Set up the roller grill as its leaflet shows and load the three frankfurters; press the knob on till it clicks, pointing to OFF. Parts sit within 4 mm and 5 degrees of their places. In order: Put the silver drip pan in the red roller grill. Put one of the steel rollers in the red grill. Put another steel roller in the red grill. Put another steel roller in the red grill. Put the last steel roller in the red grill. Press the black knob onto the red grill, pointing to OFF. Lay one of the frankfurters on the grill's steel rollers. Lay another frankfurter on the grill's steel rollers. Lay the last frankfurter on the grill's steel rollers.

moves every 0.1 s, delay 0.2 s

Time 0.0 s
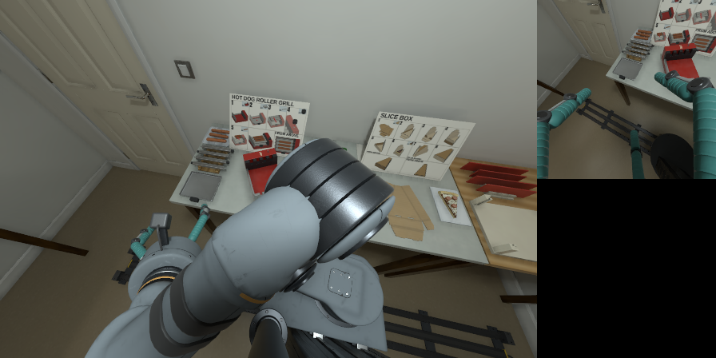C557 R447614286473570566565463566128e512540269

hold
B500502500
B500508500
B500517500
B500526500
B500535500
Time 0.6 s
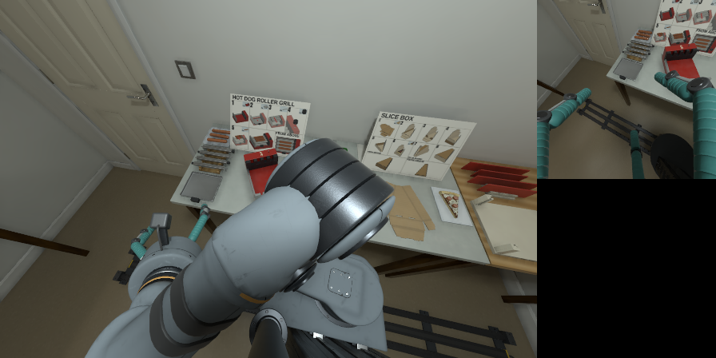C557 R447614286472570566565463566128e511540269

B500542501
B500548501
B500554500
B500559500
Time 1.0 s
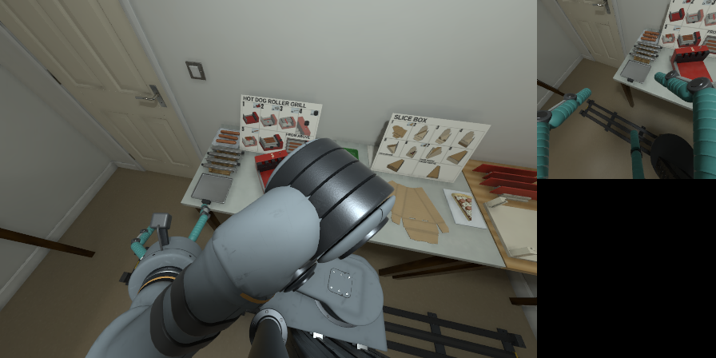C557 R447614286472570566565463566128e511540269

B500564501
B501567501
B501569500
B500570500
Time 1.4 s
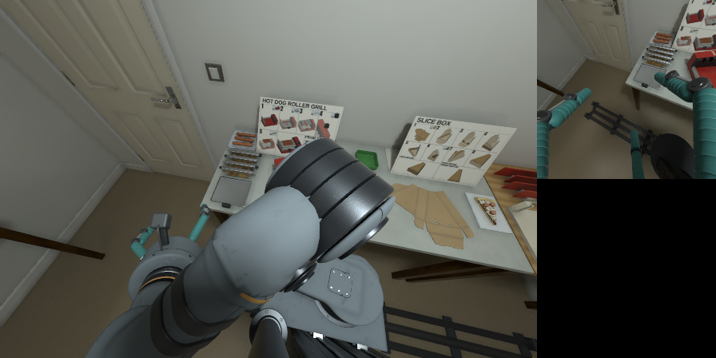C557 R447614286472570566565463566128e512540269

B500570501
B500568501
B500567501
B501563500
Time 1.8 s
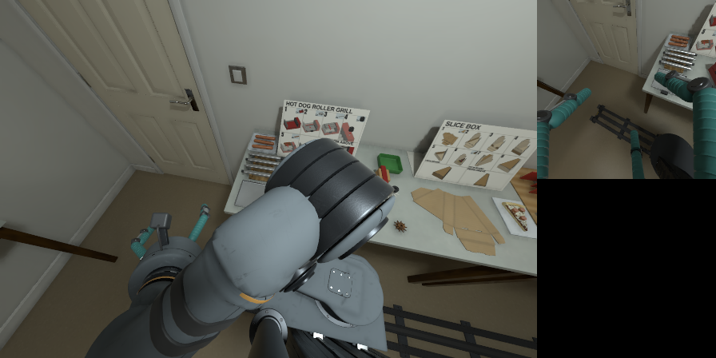C557 R447614286473570566565463566128e512540269

B501559500
B500554501
B500549501
B500542500
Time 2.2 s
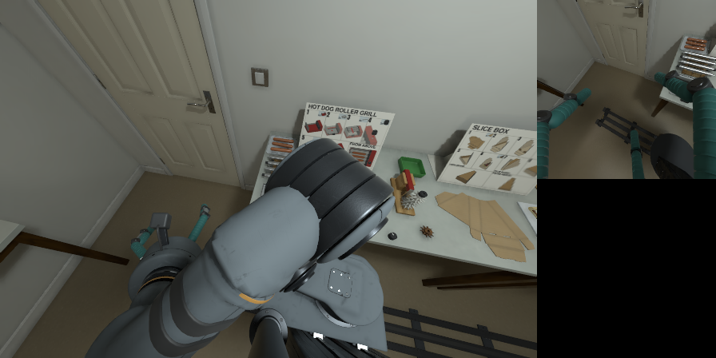C557 R447614286473570566565463566128e512539268

B500534500
B501526500
B501518500
B500510500
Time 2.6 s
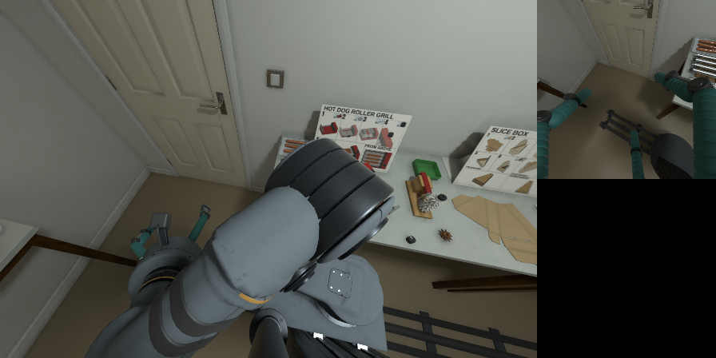C557 R447614286473570566565462566128e512539269

hold
hold
hold
hold
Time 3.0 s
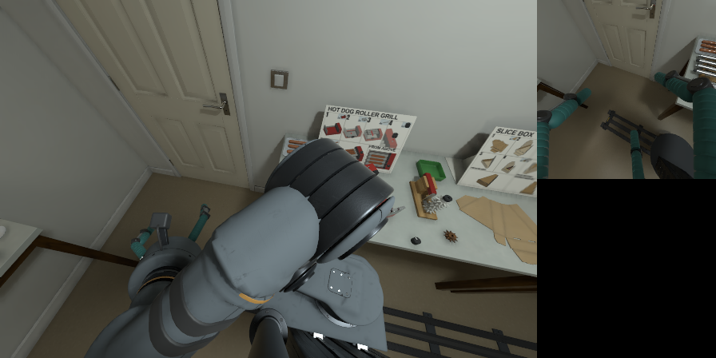C557 R447614286473570566565462566128e512540269

hold
hold
hold
hold
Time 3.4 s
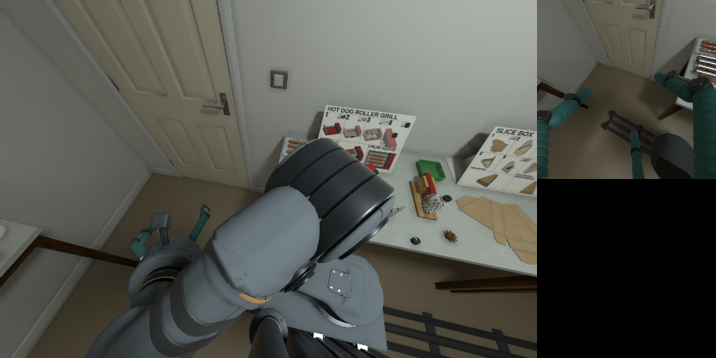C557 R447614286473570566565463566128e512540269

hold
R500501502500502500500
R501502504499504501500
R501503507499507502500
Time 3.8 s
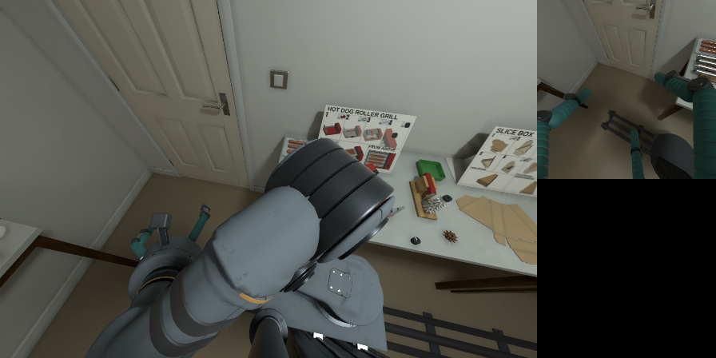C557 R447614287473570566565463566128e511540268

R502504510498510502500
R503506513498513503500e494500494
R504507515498516504500e493500492
R506508517498518505500e491500493
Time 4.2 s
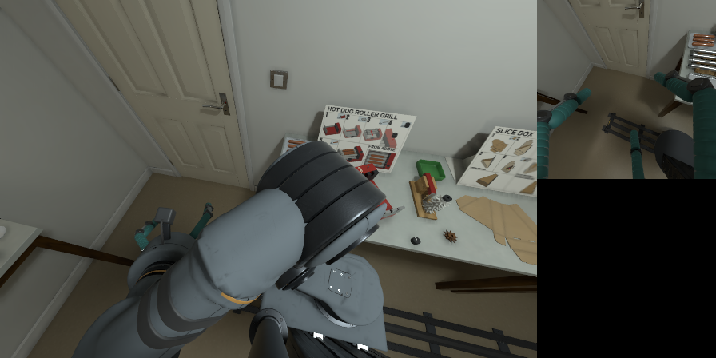C557 R448616291481571568576467556128e509539267

R507509520498520506500e488500494
R509511523498523506500e486501495
R511512524497525507500e484501496
R514513525498528507500e483502498
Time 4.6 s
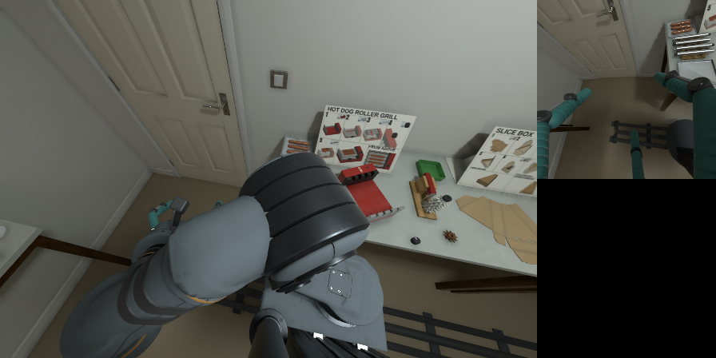C557 R451620299496572569592475531128e503540264

R517514526499529508500e481502500
R520516526500531508500e481503503
R523516526501532509500e481503505
R526517526501533509500e482504508
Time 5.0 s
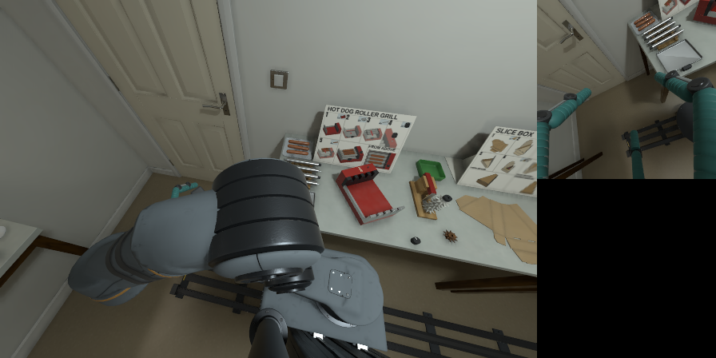C557 R459627311518574564598487487128e495541265

R528518525502534509500e483505512
R531518523503535508500e484506515
R534518521503535508500e486506517
R536519518504535507500e489506519
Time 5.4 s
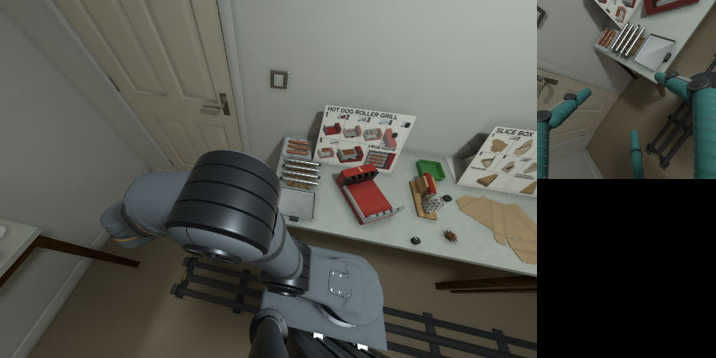C557 R471634321540576551579500439128e487543270

R537519515505535507500e491507522
R537519512506534506500e495507523
R537518509506533505500e498507523
R537518507506532504500e500508523
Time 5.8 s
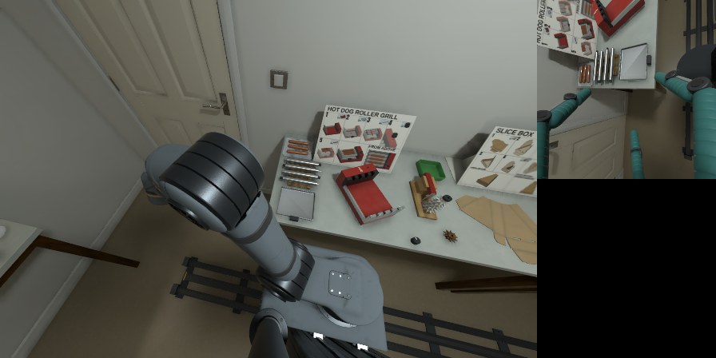C557 R487643328554578531536512407128e483546280

R536517504505531504500e503508522
R533516501505529503500e506507520
R532515499506527502500e507507519
R529514498506524502500e509506517
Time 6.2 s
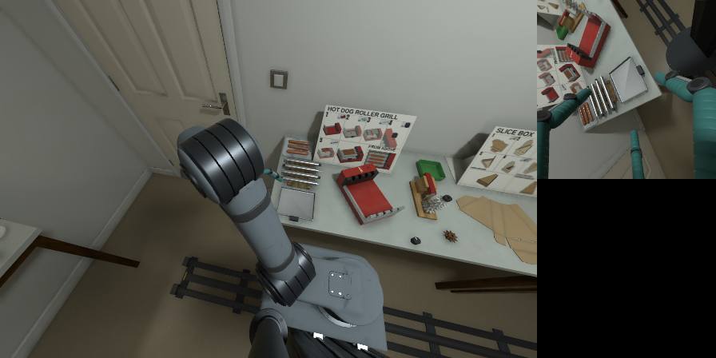C557 R503651329560580509488520403128e484550290

R525512496504521501500e509506515
R522511496504519501500e508507514
R519509496504516500500e507506511
R515507496503513500500e507504509
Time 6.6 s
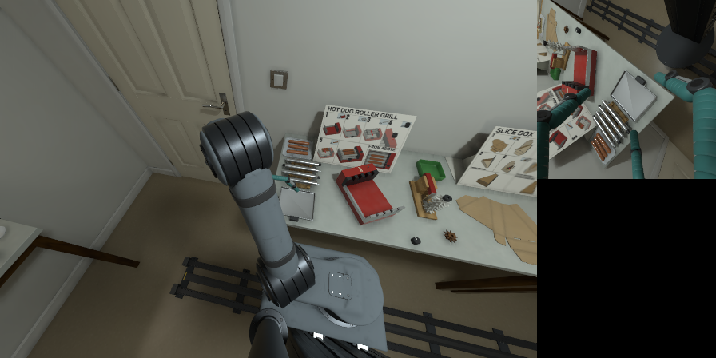C557 R514656328559581495456527414128e488552297

R511505497502510500500e506503507
R508504498501506500500e504502504
R504502498500503500500
R501500499500501500500
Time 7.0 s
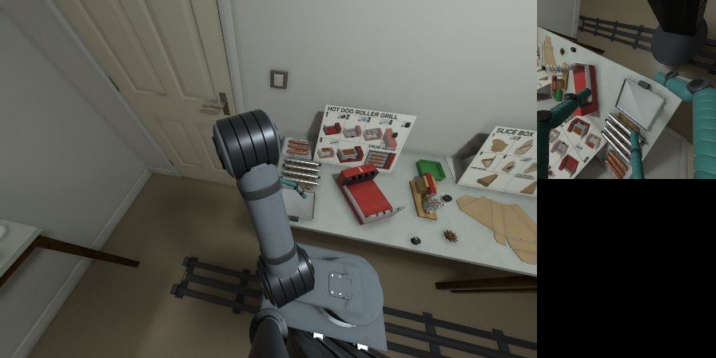C557 R519659326558581488443529423128e491554300

R500500500
hold
hold
R501505500505500499460
R502512501511500498460
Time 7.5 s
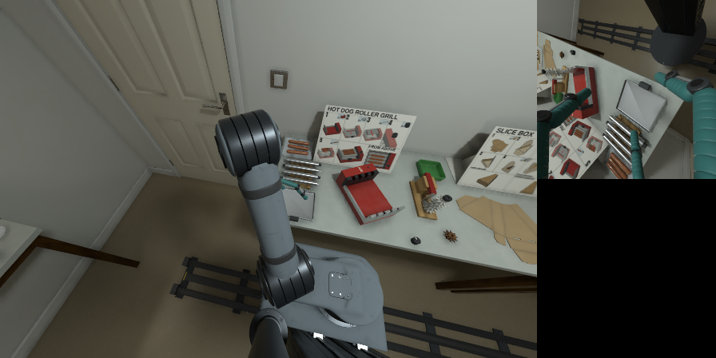C557 R520659326558581488442529424128e491554300

R503523501516500497460
R503532501516500497460e485515506
R503540499504499499460e487520526
R505542498492499502460
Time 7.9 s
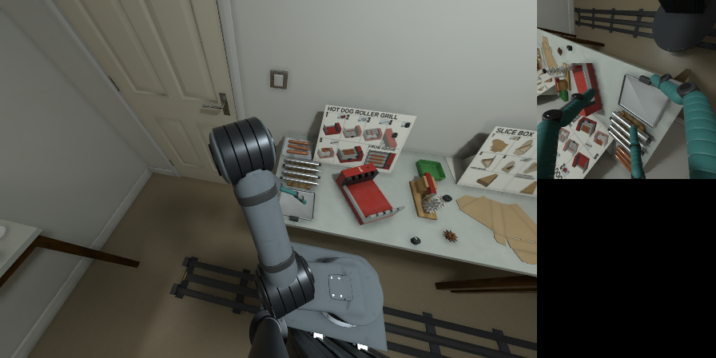C557 R521668327561579503444547432106e487558300

R506537498486500504460
R506529498486500504460
R505520498491500503460
R504513498496500502500
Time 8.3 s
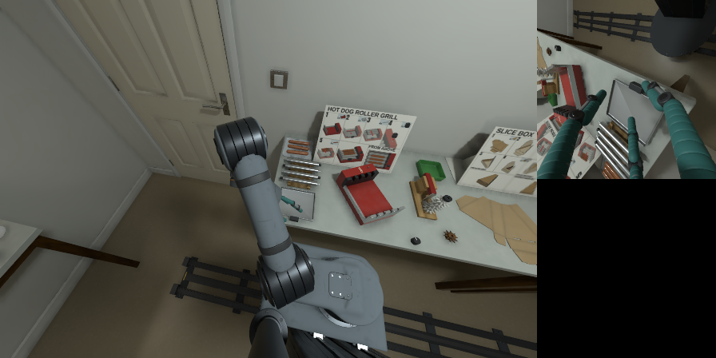C557 R523684325559580491443533425070e486569315

R502506499
R501502499
hold
hold
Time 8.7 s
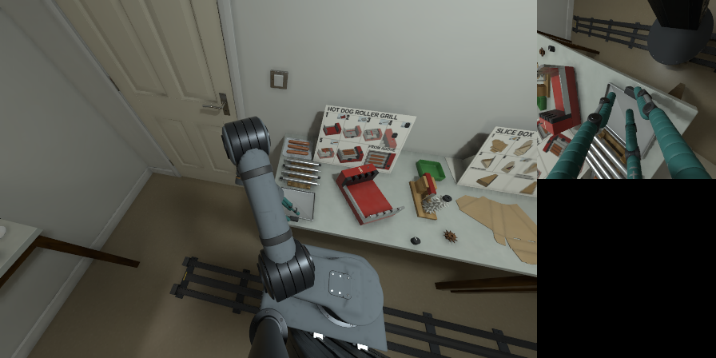C557 R525688325558581488442530424039e487571319

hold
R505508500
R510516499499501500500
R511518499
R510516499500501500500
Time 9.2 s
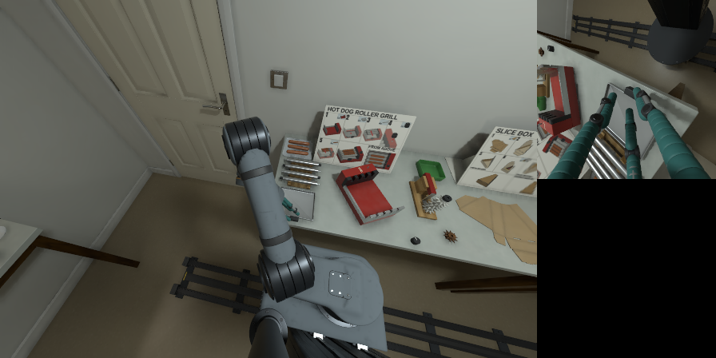C557 R526690325558581487442530424039e488574322

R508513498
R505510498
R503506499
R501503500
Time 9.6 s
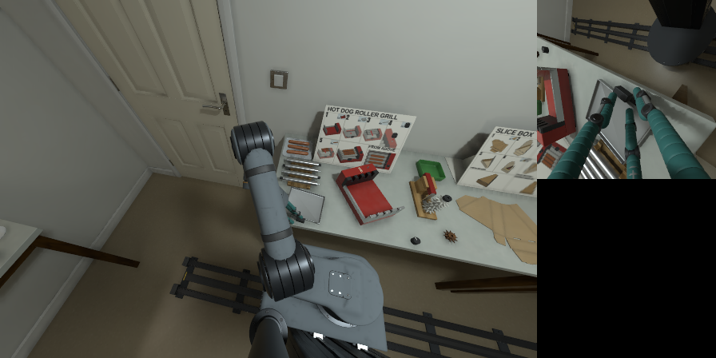C557 R530697324557581486441529425039e490580325

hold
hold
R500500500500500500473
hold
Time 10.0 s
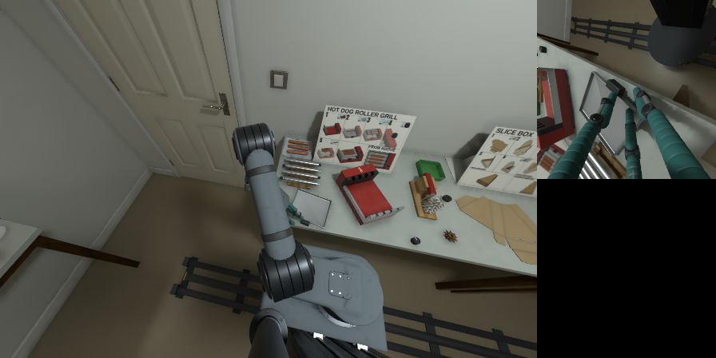C557 R531698324557581486441529425039e490580325

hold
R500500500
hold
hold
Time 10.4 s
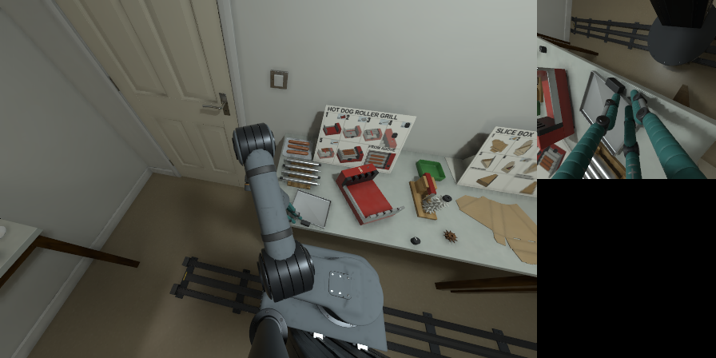C557 R531698324557581486441529425017e490580325

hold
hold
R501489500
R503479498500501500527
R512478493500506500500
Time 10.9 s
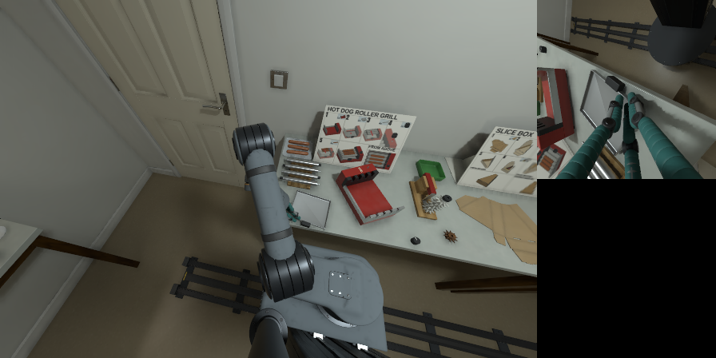C557 R531696324557581486441529425012e491578324

R521483488500510500500
R521489489500510500500
R515493492500507500500
R507497495
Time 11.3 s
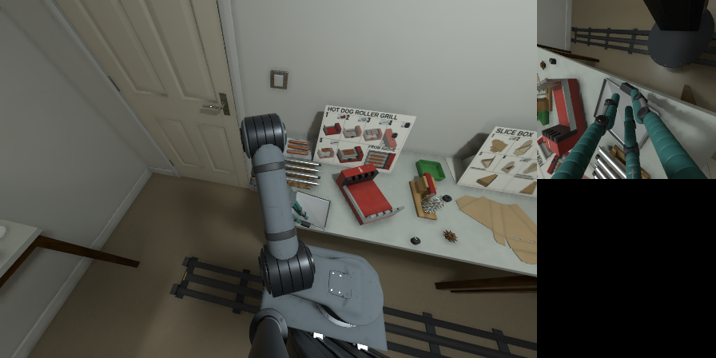C557 R537689320555581481433529432036e498571323

hold
R500500500499501499500
hold
R500500500500500500500
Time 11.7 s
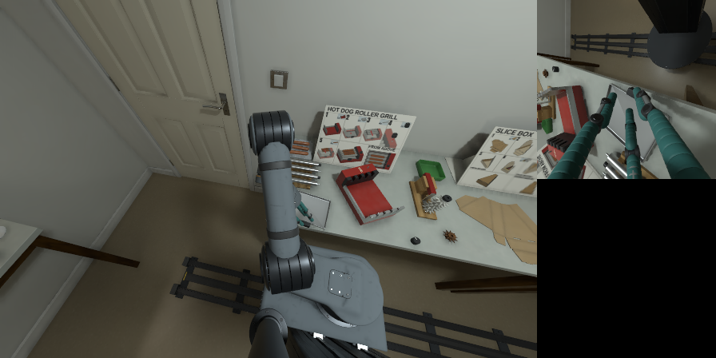C557 R539688319555581478431529434039e500570324

hold
hold
hold
R503509500
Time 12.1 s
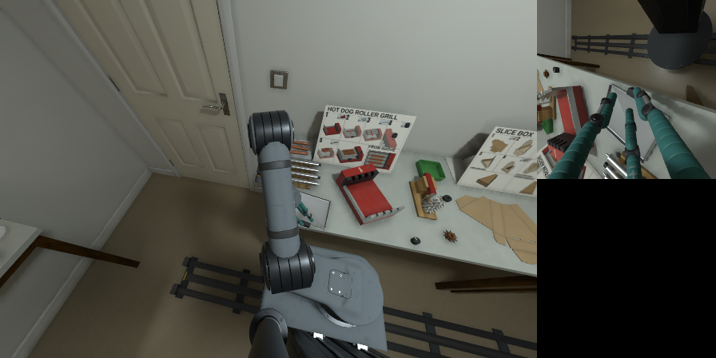C557 R539688319555581478431529434039e500570324

R506517498
R507518498
R505516498
R505513498
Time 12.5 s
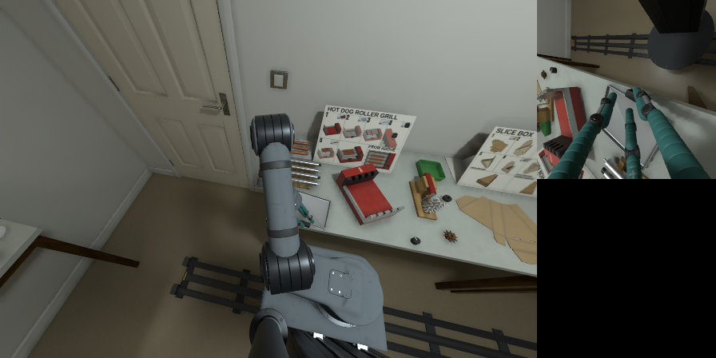C557 R541693318555581478431529434039e501575326

R504510498
R503506499
hold
hold
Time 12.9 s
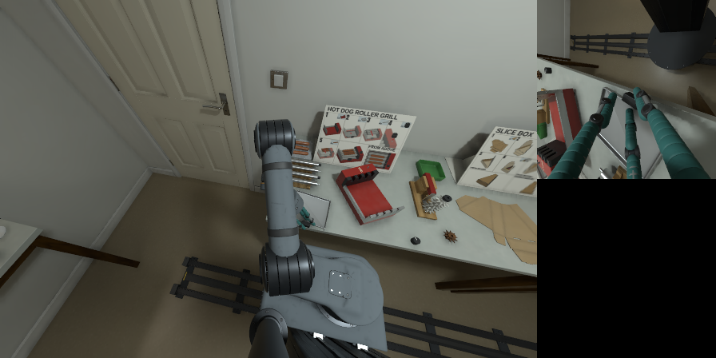C557 R543698317555581478431529434039e503579328

hold
R500500500500500500473
hold
hold
hold
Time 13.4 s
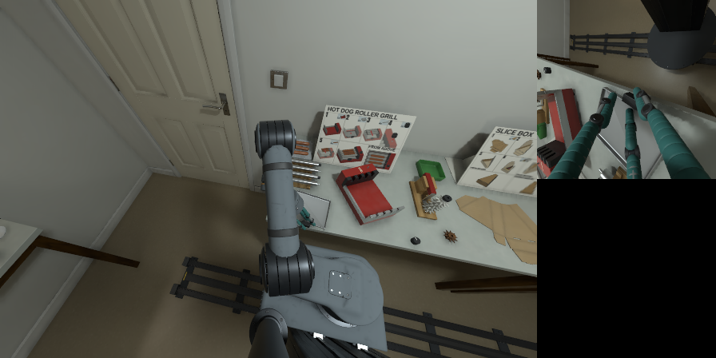C557 R543698317555581478431529434034e503579328

hold
hold
hold
hold
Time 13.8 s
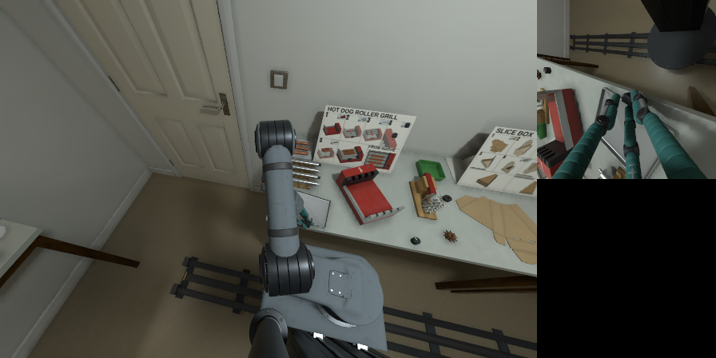C557 R543698317555581478431529434026e503579328

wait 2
R500491500
R500481500
R503474501500498500500e503475486
R508470502498495500500e506474485
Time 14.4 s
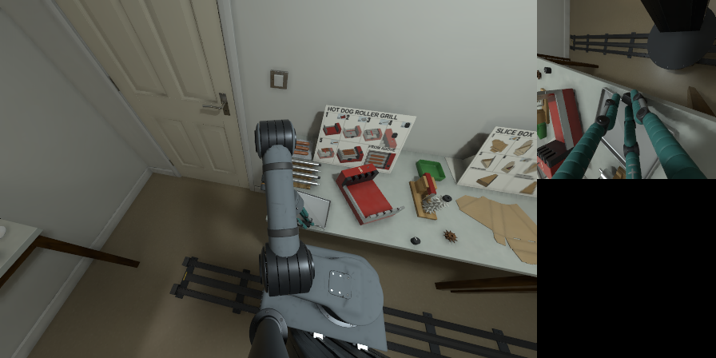C557 R543695317554581478431529434026e503576326

R519465506496489500500
R531463511494482501500
R539465514492476502500e526470475
R543468515492473503500e528474467
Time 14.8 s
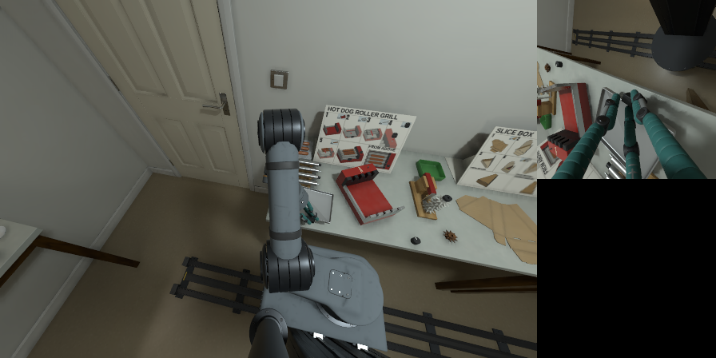C557 R549682319555581483439525424026e510562319

R544471515493472503500e527478467
R546473516494471504500e528480469
R548477519495470505500
R548480518497470505500
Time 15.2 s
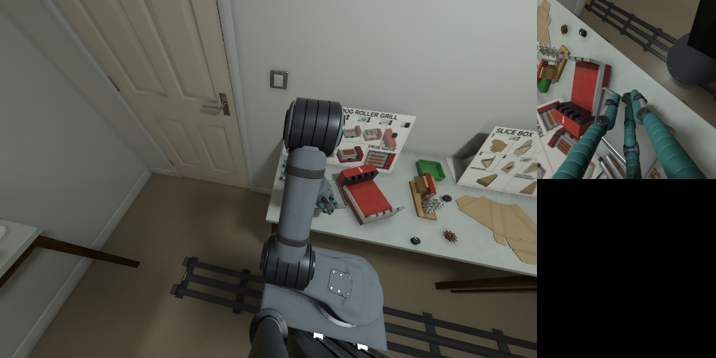C557 R567668326553584496474512404026e523551305

R542485515498473505500
R535488513499477505500
R532490512500480504500
R528493511502483503500
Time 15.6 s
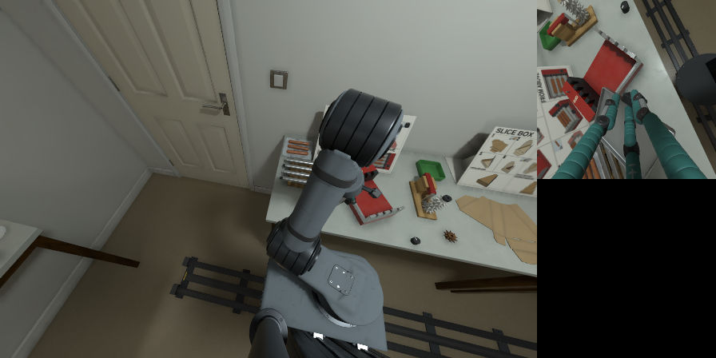C557 R586661332543589513515507401026e535545300

R524495509503486503500
R520495507502487503500
R518496507502488503500
R522497508502486504500e524502500
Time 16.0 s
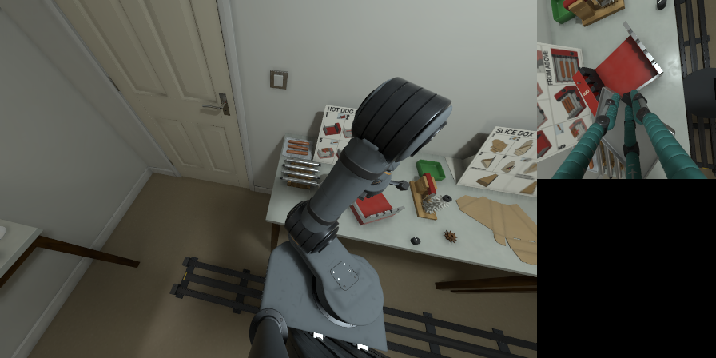C557 R598659337534591524539510408026e548542300

R532497512504479505500e533509501
R541498513506473505500e552514502
R548499516508470503500
R550503518510469502500
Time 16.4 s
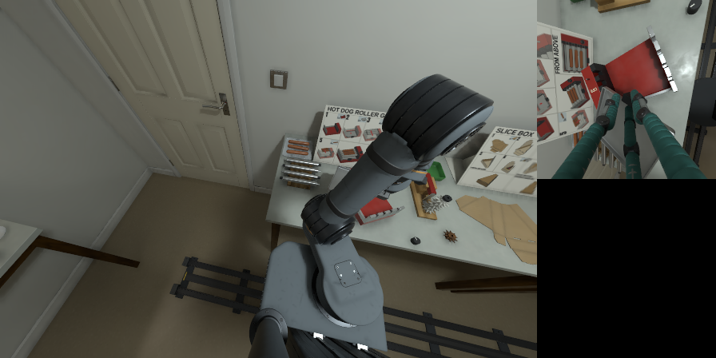C557 R610658341520591535561517423026e565545301

R545508517511470501500
R541511516512473500500
R534516514510478499500
R526519511508484499500
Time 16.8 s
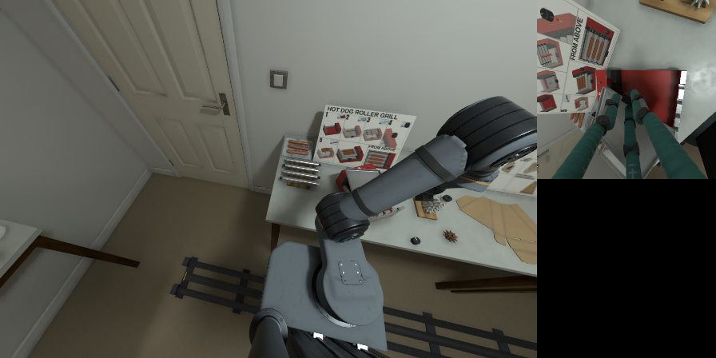C557 R629660348496586550588528460026e595557302

R516517508506490499500
R508512505
R502506503501499499500
hold
